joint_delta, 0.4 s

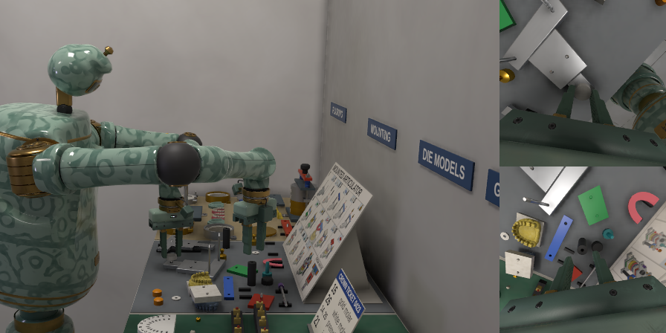R joints 106 19 -104 77 -109 96 -105, 559 -90 953, -1 1 -100, 74 67 0, 36. L joints 93 19 -98 121 -132 102 1, 346 32 896, 1 0 -100, -94 -34 -1, 28. Torso joints 294. Base. Camera 441 -1476 1426, 7 98 -19, 100 -7 3

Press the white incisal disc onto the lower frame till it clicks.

R500500500500500500500500 L489500488492493492498490 B500500500
